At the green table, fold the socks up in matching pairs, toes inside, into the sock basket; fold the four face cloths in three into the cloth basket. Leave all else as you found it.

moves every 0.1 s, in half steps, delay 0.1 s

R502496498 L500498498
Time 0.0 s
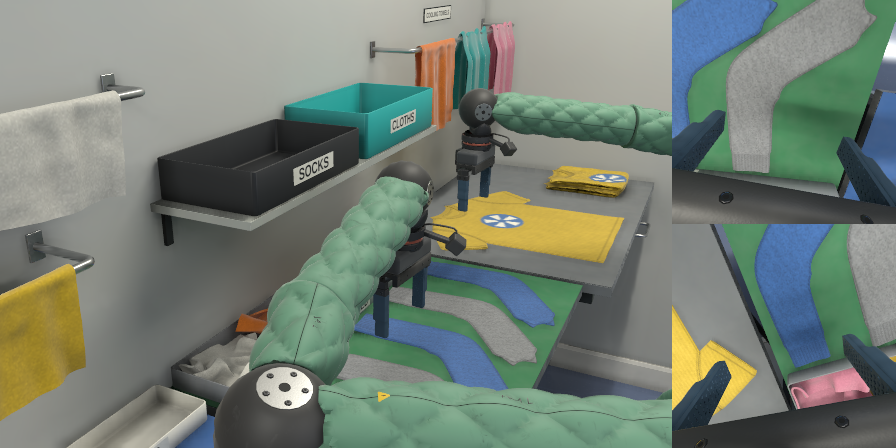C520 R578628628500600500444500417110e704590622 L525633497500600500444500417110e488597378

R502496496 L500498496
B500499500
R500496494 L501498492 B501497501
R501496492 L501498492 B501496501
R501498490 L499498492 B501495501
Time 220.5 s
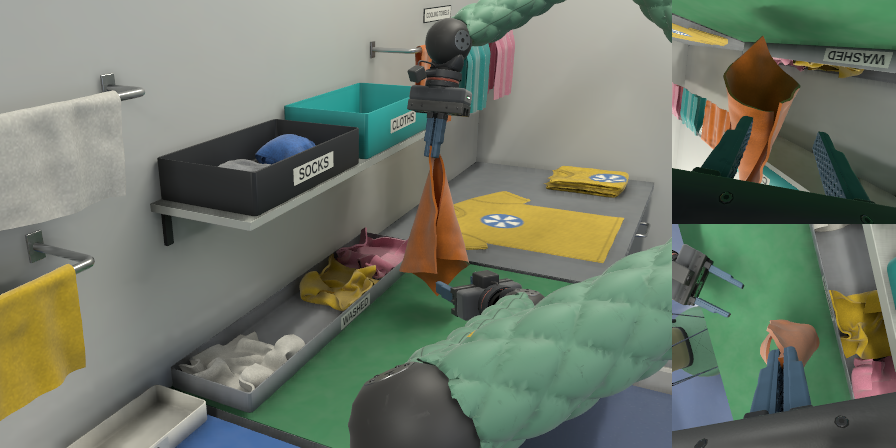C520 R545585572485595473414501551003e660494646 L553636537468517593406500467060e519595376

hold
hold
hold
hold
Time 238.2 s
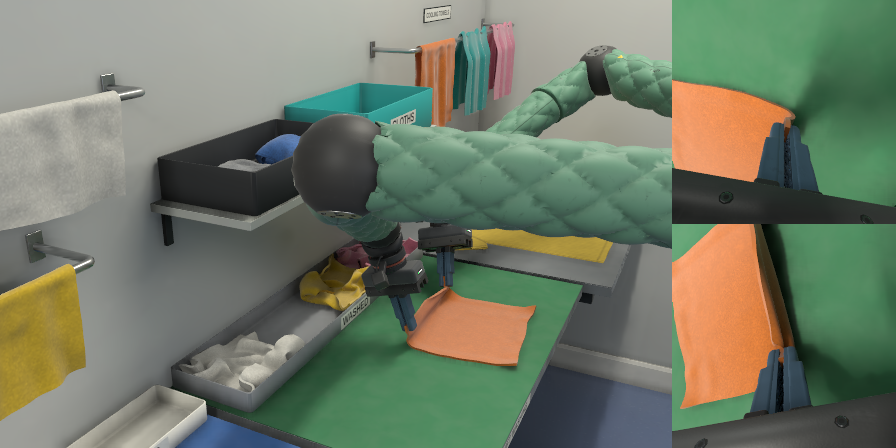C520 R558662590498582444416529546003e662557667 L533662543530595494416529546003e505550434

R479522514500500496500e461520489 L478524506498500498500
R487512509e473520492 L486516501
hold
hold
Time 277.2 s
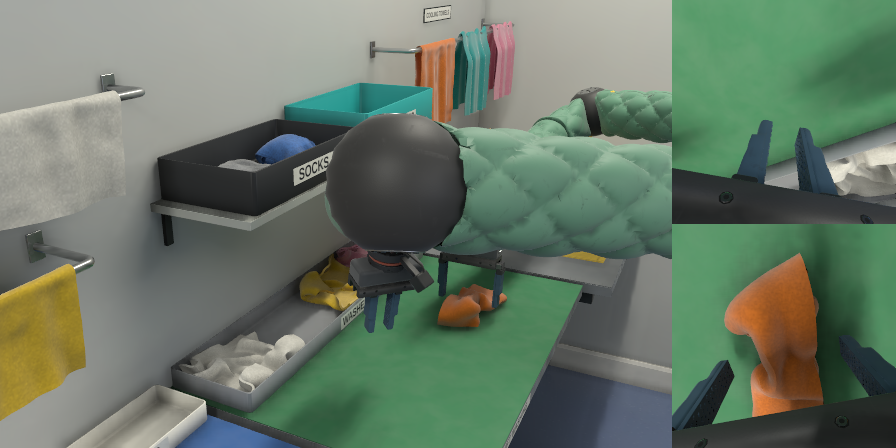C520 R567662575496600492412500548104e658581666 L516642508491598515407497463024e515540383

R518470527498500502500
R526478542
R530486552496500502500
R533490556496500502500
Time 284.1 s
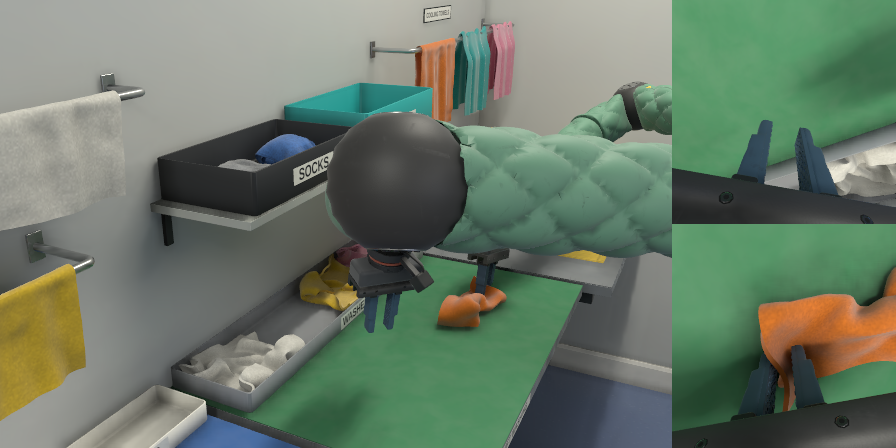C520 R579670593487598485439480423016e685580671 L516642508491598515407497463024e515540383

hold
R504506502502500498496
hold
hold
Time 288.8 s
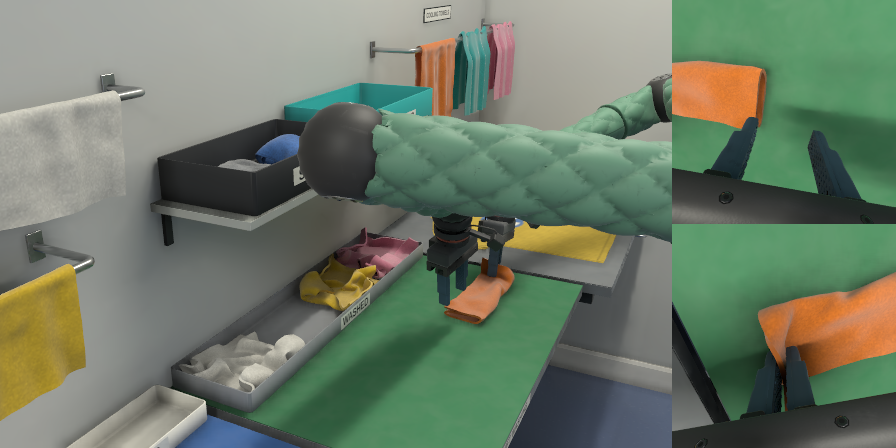C520 R589667614490598484452481414006e704575672 L557654561508598517436518425050e505550446

L536534551498488494500e510542575
L525532534500492496500e508538553
L514528519
L506526505
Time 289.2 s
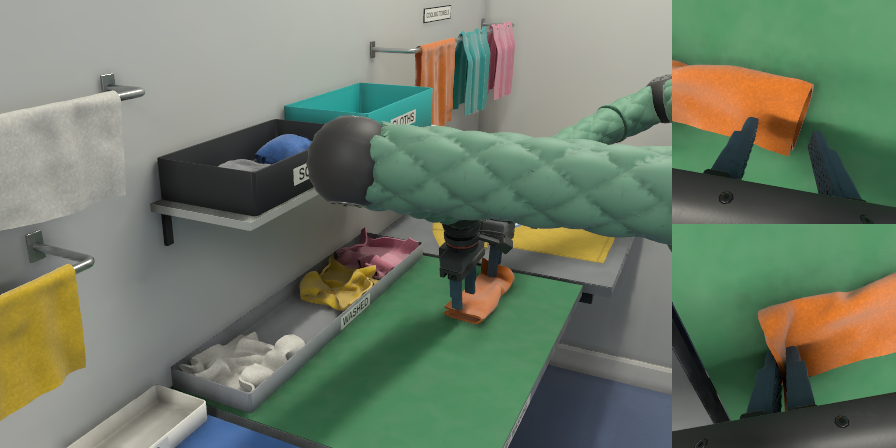C520 R589667614490598484452481414006e704575672 L564662572510598515443518420050e507556459

L504526498
L500520498
L500516498
L500514498
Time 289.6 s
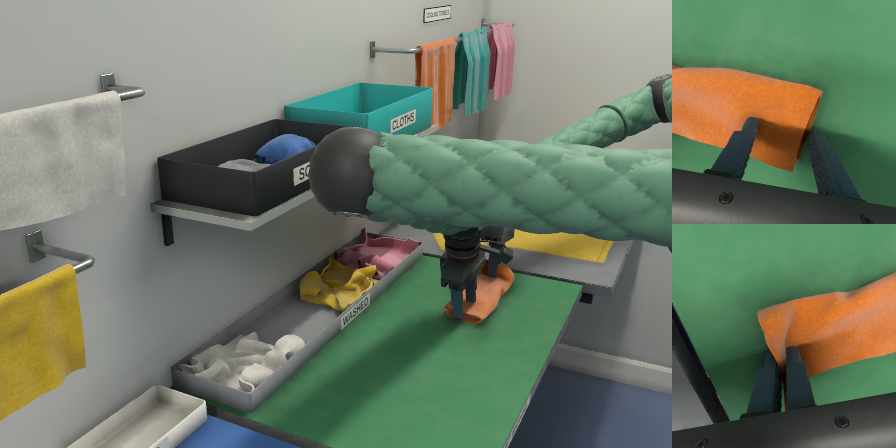C520 R589667614490598484452481414006e704575672 L565667573510598516443519420050e507561461

L500510498
hold
L500504498
hold
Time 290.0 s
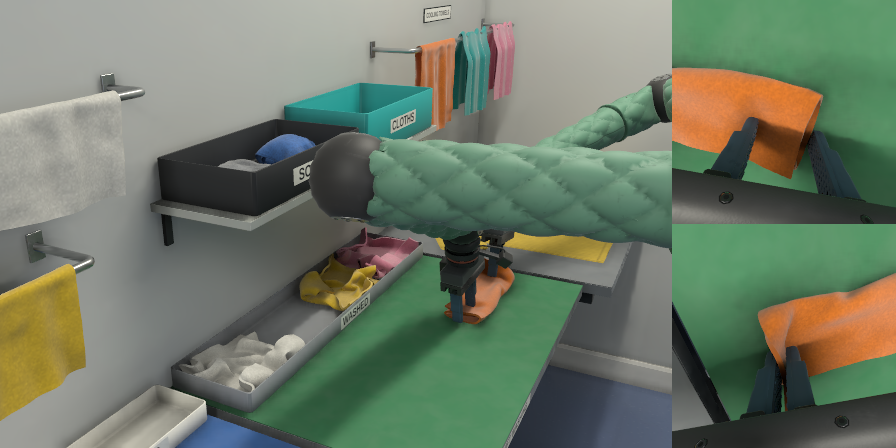C520 R589667614490598484452481414006e704575672 L565669573510598516444519420050e507562462

hold
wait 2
L500504496500500500495
hold
hold
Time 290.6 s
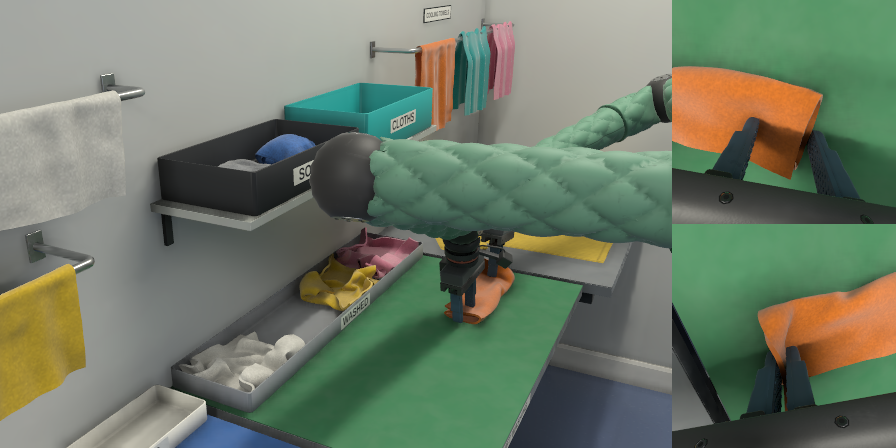C520 R589667614490598484452481414006e704575672 L565670573510598515444518419045e507562462

L502502498502500500495
hold
L502502498500500500495
hold
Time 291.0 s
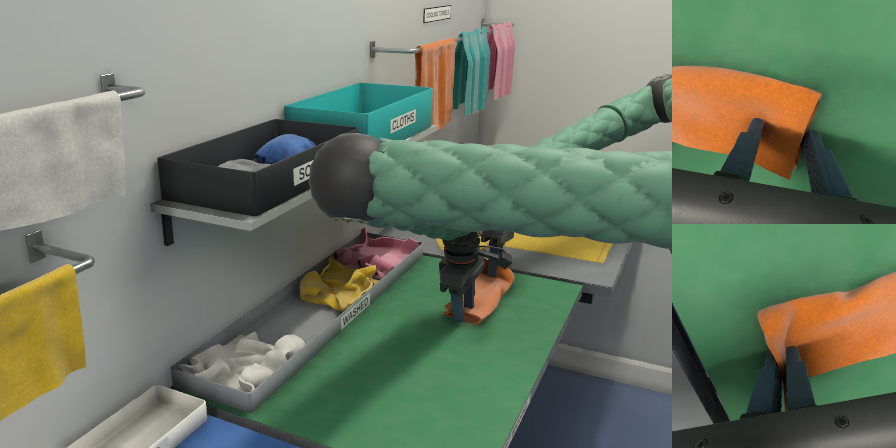C520 R589667614490598484452481414006e704575672 L565670573510598516444519420036e507562462

L502500498502500500495
hold
L502502498500500500495
hold
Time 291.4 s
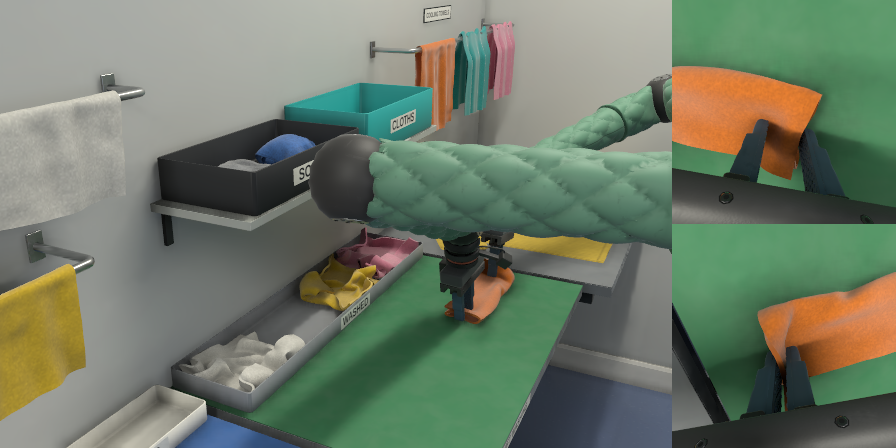C520 R589667614490598484452481414007e704575672 L565670573511598516444519420027e507563461

L502500498500500500495
hold
L500502496500500500495
hold
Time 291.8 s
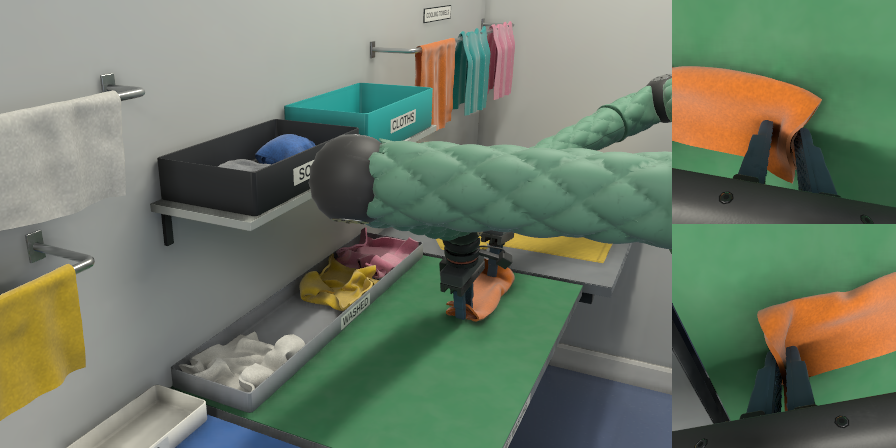C520 R589667614490598484452481414007e704575672 L565670573511598516444520420019e507563462

L500502494498498500495
hold
L500502494498500502495
Le503502512
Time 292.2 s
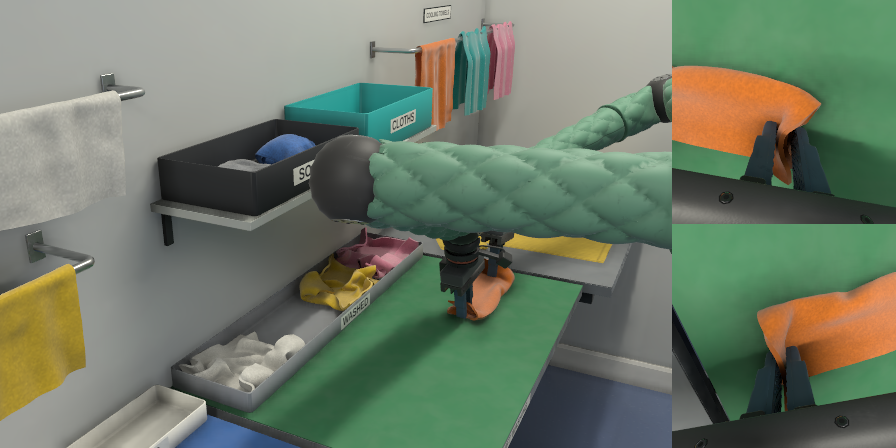C520 R589667614490598484452481414007e704575672 L565670573511598516444520419014e507563462

L500502494500500500495
hold
hold
hold
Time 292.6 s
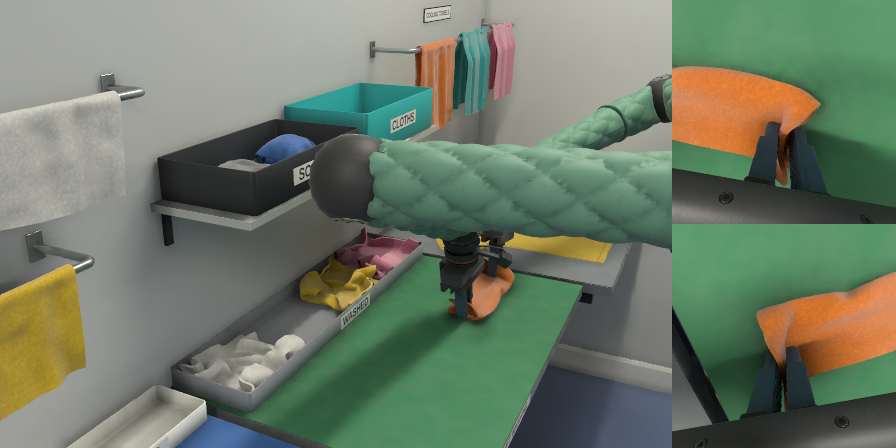C520 R589667614490598484452481414007e704575672 L566669573511598517444520420012e507563461

L498504494498500502496
hold
L500502494498500502504
hold
L498504494
L498504494498498500492
R502490500 L500492494498496500500
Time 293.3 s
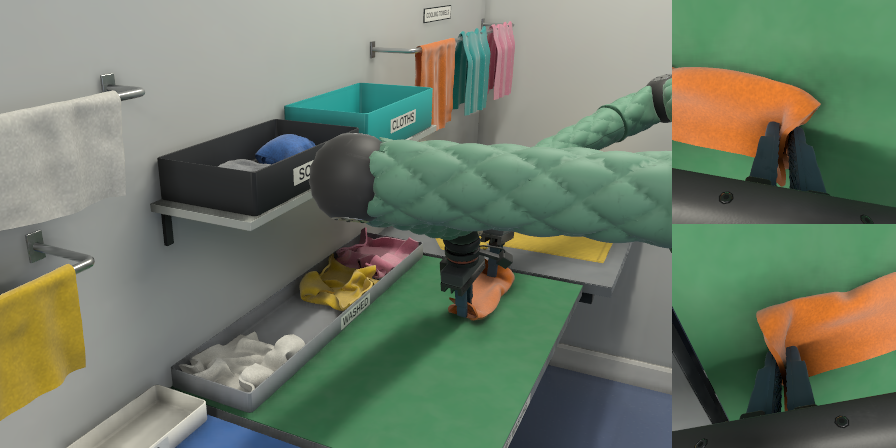C520 R589667614490598484453481414007e704575672 L566669573511598517444520420011e507562462

R500480500 L500478494498492502497
R500472500 L500468494498490502500e502482506
R500470500 L500462494498490500497e502480504
R500464500 L500456494498492500500e502478502
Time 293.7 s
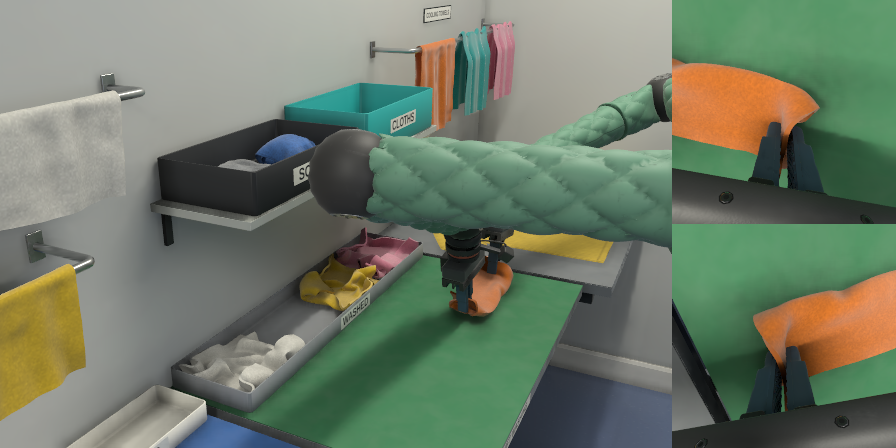C520 R589664614490598483453481414007e705574672 L566666573510598517447520417008e507560461

R498460498 L498450494500492502497e502474500
R496448498 L496440494500494502500
R492428501504500500500 L492424497498496504500
R490414501506500502500e490474501 L488414497
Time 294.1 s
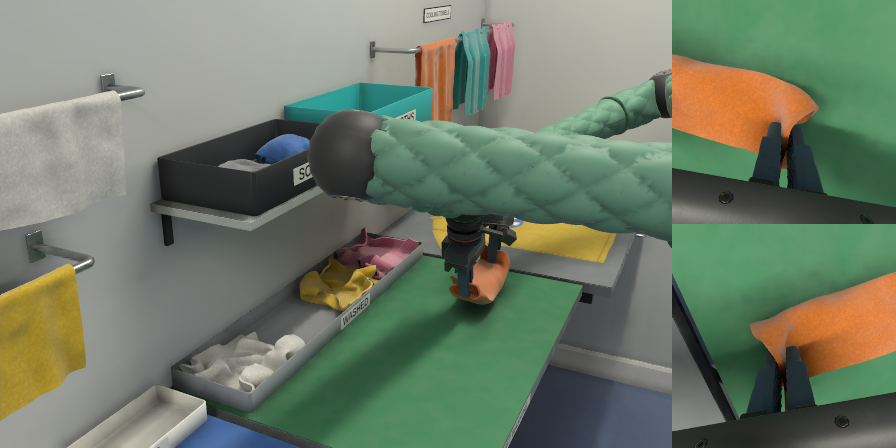C520 R588657614490598483453481414007e705572672 L565656573509598517452520415008e507553460

R488408501506500502500e490468503 L488406497498498504500
R488406501506500500500 L486404497498498506500e507446491
R488402501506500500500 L486402497497498506500e510446495
R488404501506500502500 L486404497496500504500e509446493
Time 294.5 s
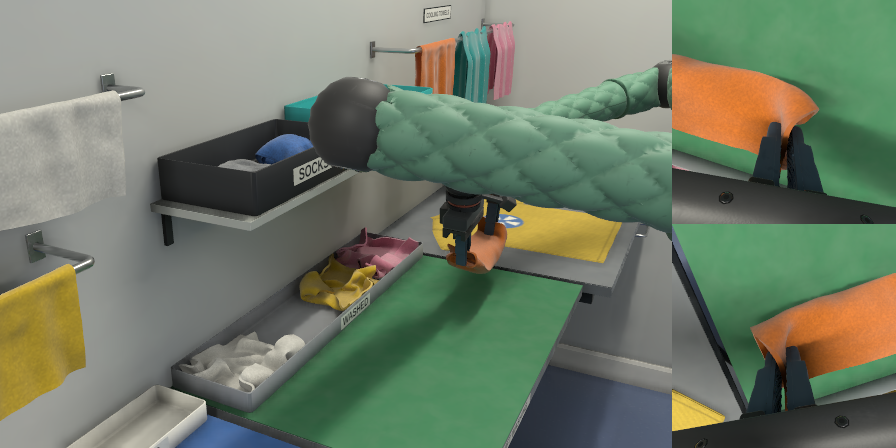C520 R585639614489599487453483414007e705565672 L563638574506598517452518414008e508542456

R488402501506500502500 L488404495496500504500e509450491
R488404501506500500500 L488404495498500506500e511452491
R488400501506500500500 L486402495498498506500e513450493
R488404501506500502500 L486404497496498504500
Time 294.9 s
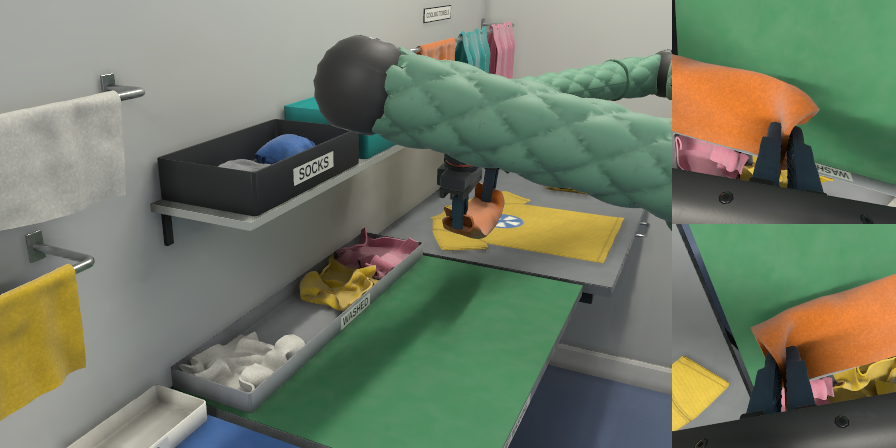C520 R582619615488599490453485413007e703559672 L560619574502599516451515414008e510530453

R488402501506500502500 L486402497496500504500
R488404501506500500500 L486402497497500506500
R486406501508500501500 L484408497498498506500e516456497
R482408503508500501500 L480410500498498506500e516458499
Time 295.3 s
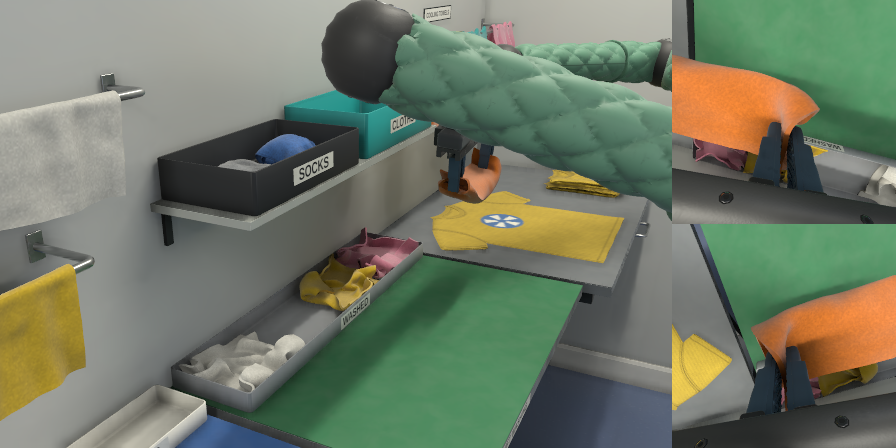C520 R580600615487599493453488413007e701553672 L557600574499599514451512414008e513520450

R478412506508500501500 L476414500499500508500e516462501
R475414508508500503500e465464495 L472414502499500508500e514468501
R473420508508502503500e467466495 L472418502499498508500e514468505
R473420508508502503500e465468493 L470420504499498508500e515470509
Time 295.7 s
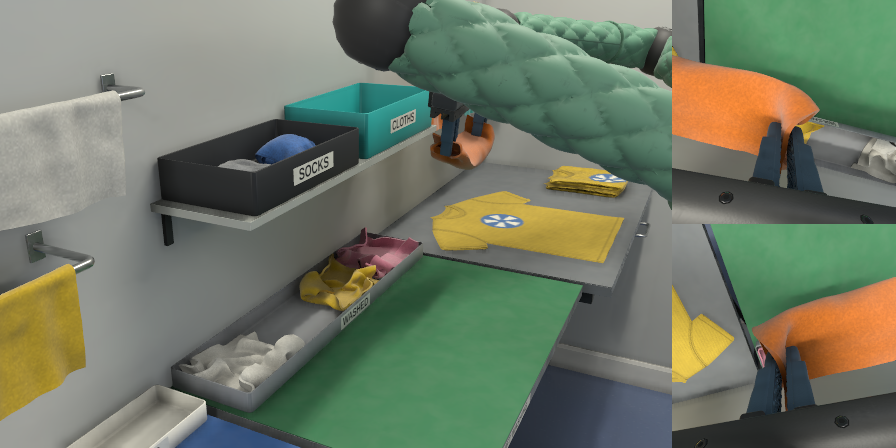C520 R575583616485599497453491412007e695546671 L552582576495599515451510414008e517511448

R473420508508502503500e463470493 L470420504499498510500e517470509
R473418508508500503500e463470491 L468420505499498510500e517472511
R473418508508500503500e461468491 L470418504499500510500e517470511
R473418508508502505492e463466491 L470418502499500508500e517472513
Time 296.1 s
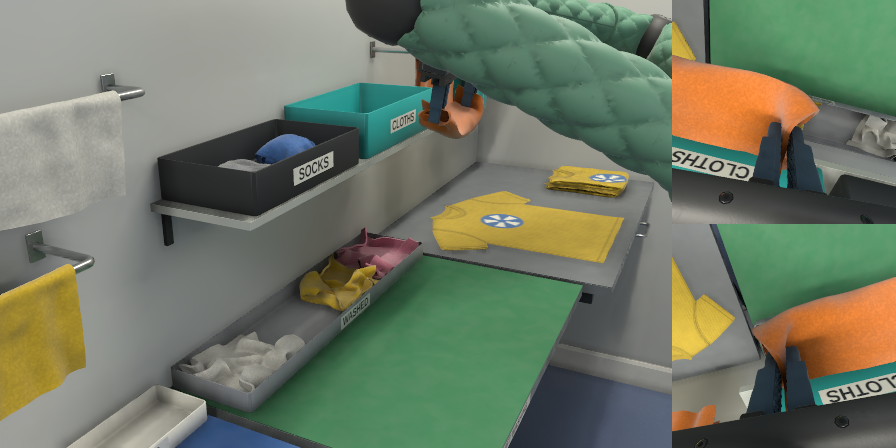C520 R569567618483598502453493412007e690539670 L546567578489598515451507413008e520503447

R473420508508502505500 L470420502499498508500
R480440506508500503500 L478442500499498508500
hold
hold
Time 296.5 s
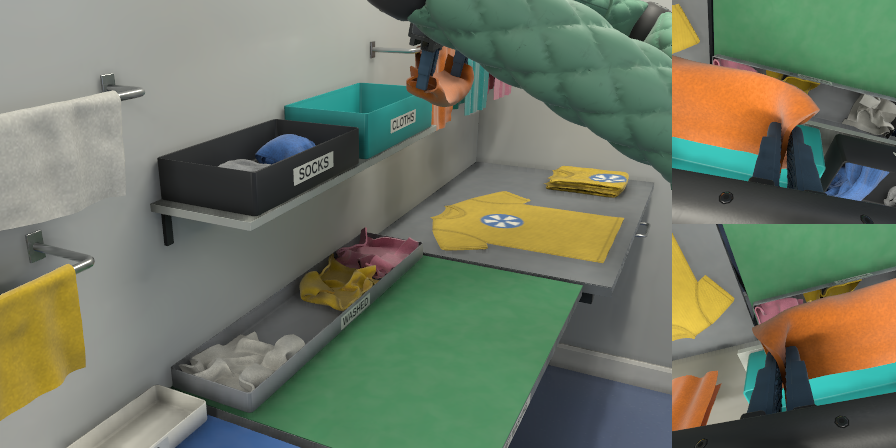C520 R563553620479598506453495412006e684532668 L541552579484598514451505413008e523497447

L500496496
hold
hold
hold
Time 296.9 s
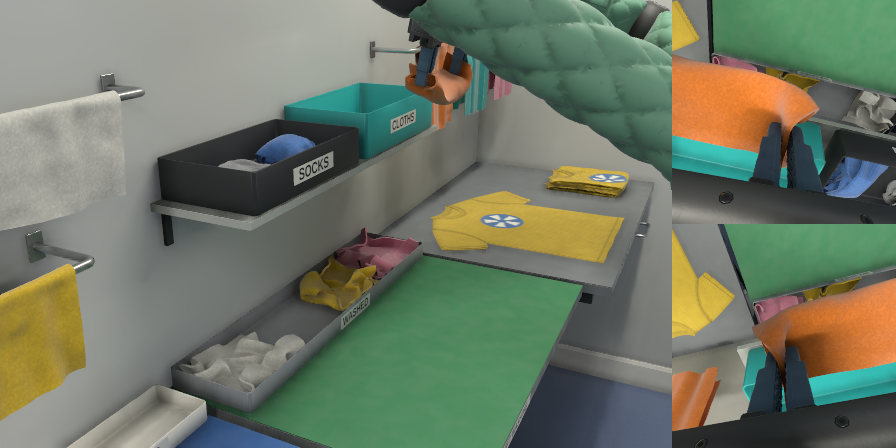C520 R563552620479598506453496412006e684532668 L540552580483598514451504413008e524497447

R483488509504502500500 L480488504498500502500
R464480521506502502500 L461482513498498504500
R454480526 L451482520498498506500
R452484526506500502500 L448484522498498506500e503504534
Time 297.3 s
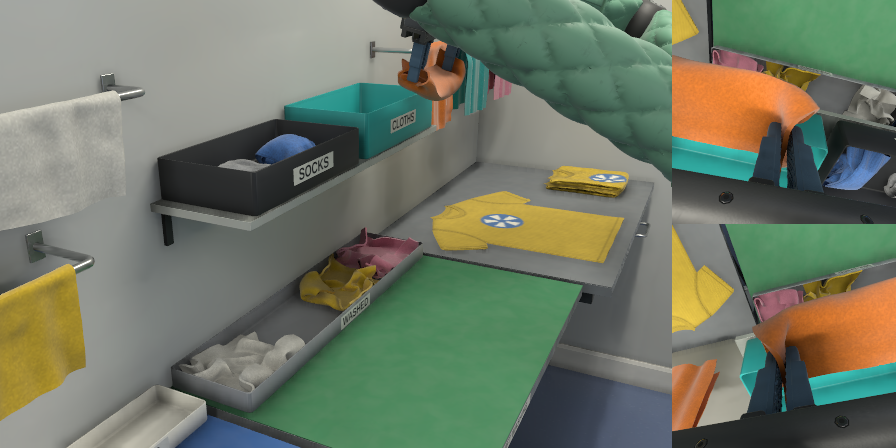C520 R558550623478597508452497412006e681531667 L535550582482597514451504413008e524497449

R452488528 L448488522498500506500e503506534
R450490528506502502500e457492489 L448490522e501512536
R446494530e453494490 L444496523e497518540
R444496531504500502500e451498490 L442496523498498504500
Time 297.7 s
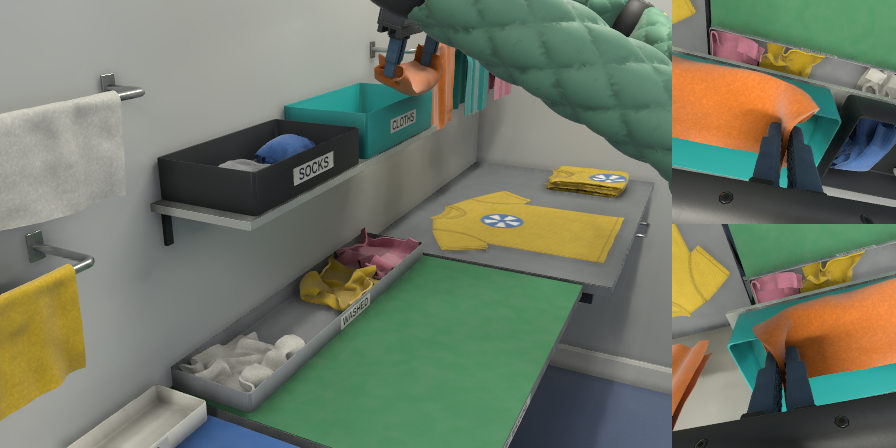C520 R547549629478597510452498412006e674530665 L525548589480597514451502413008e524498453

R442498531504500502500 L440498525
R444500531 L442500527
R446502530506502502500 L442502525498500504500
R448506530 L444506523498498506500
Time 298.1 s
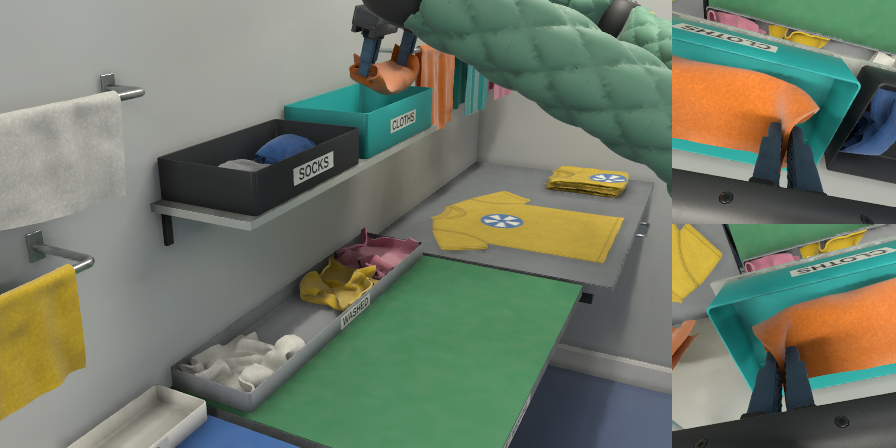C520 R535549635477597511452498412006e666529664 L512549595479597513452502413008e524501459

R452518526508502501500 L449518520498498506500e502524548
R456530526508502501500e459510489 L453532520498498506500
R462540521508502501500 L457540516497498508500
R466544521508502501500 L463544513497498508500
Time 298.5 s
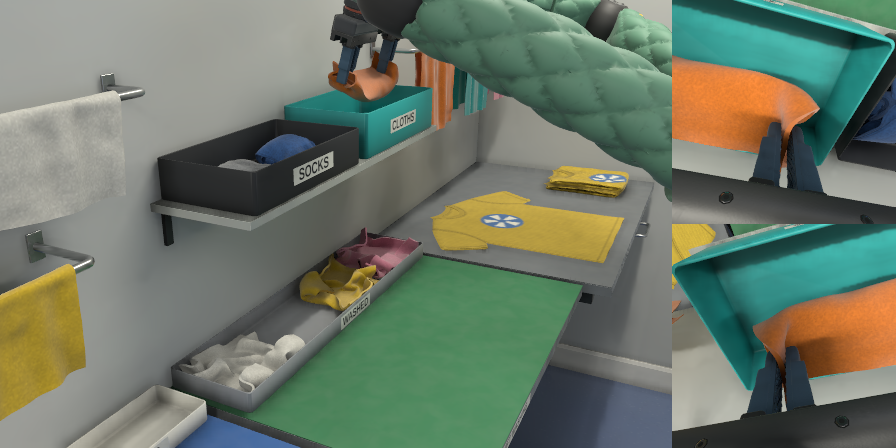C520 R525555641476596514451501413006e658530662 L502554601476596513452500412008e524504465

R477546514 L475546508
R487544509 L482544501
R494542504 L490542497
R498540502 L494540495e494528521
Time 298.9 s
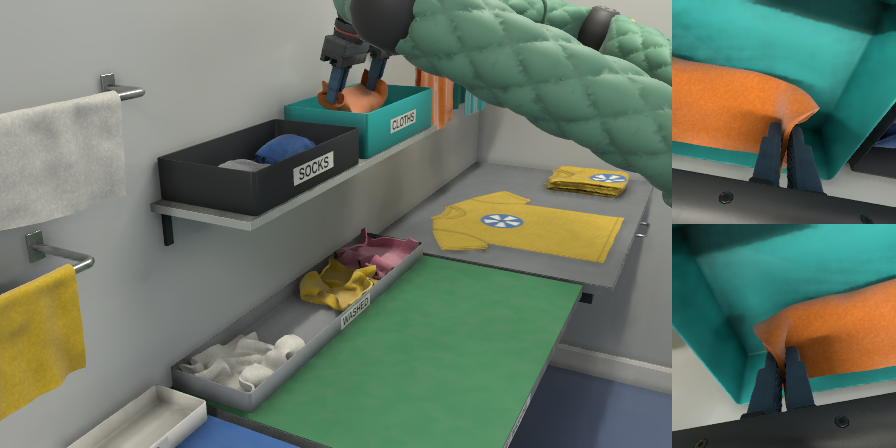C520 R519565644476596516451502413006e655534662 L497564603474596512453498412008e522509469

R500538502 L496540496
R498536502e488516499 L496536496
R496532502 L494530497498500502500
R496522502 L492522497
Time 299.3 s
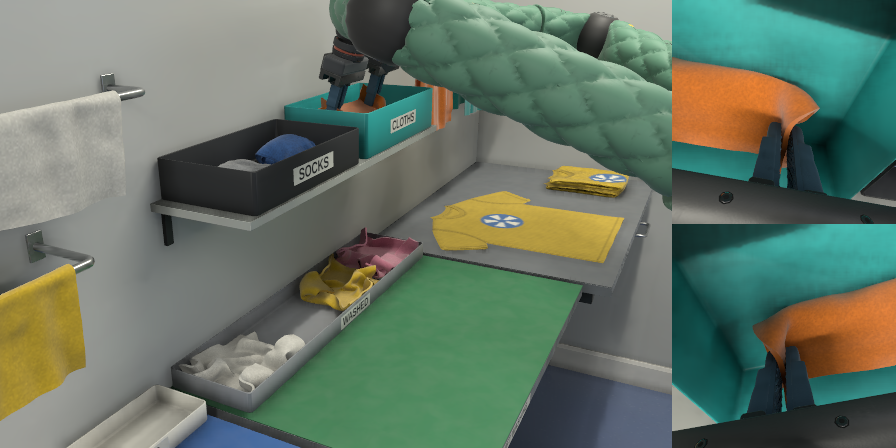C520 R519573644475596516451502413006e655537663 L497573604473596512453498412008e521513470

R494516504 L492516497
R494514504 L492514499
R494512504 L490512499
R494512504 L490512499
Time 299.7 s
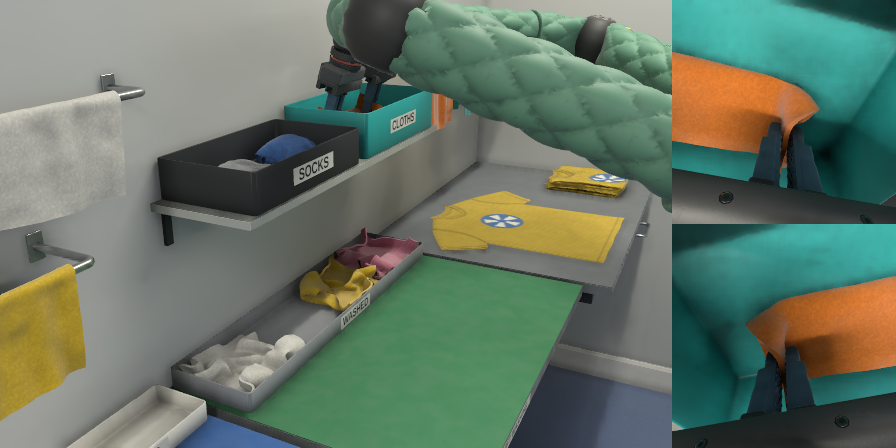C520 R517578645476596516451502413006e654539663 L495577605473596512452497412008e520515471

R494512504 L490512499
R494512504 L492510499
L496506496
L498500494
